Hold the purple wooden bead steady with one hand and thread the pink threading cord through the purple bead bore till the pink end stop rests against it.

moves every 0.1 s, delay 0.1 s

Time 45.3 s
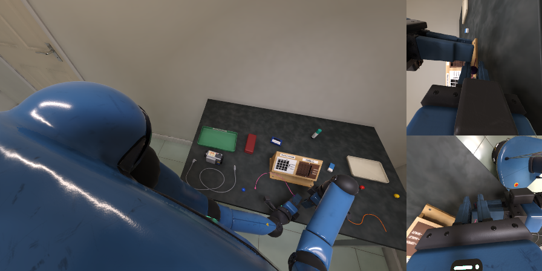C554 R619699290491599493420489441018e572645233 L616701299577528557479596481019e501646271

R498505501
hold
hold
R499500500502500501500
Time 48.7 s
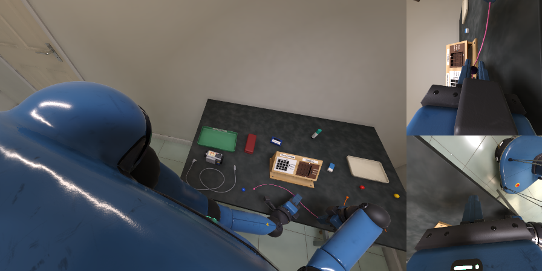C554 R636702270488599505421493439000e576646223 L616701299577528557479596481019e501646271

R529500466498499495500
R528500466498499495500
R528499466498498496500
R528499466498498496500
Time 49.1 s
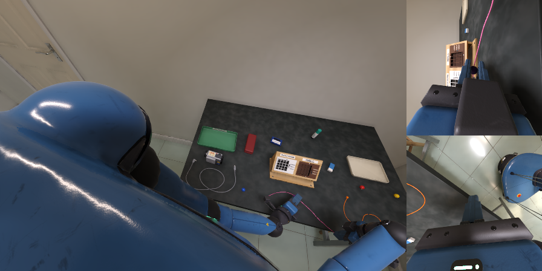C554 R648702255494600502422496438000e580646220 L616701299577528557479596481019e501646271

R528499467498499496500
R524500471499499497500
R521500476499499497500
R518499479
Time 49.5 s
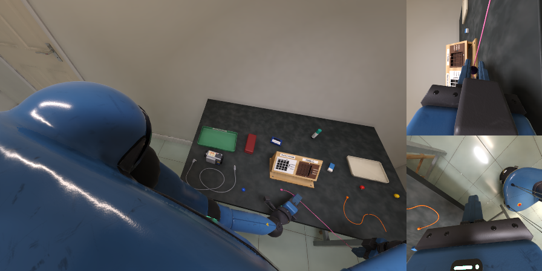C554 R660702241498600500423499436000e585644217 L616701299577528557479596481019e501646271

R515499482
R512500484
R510499487
R506499493
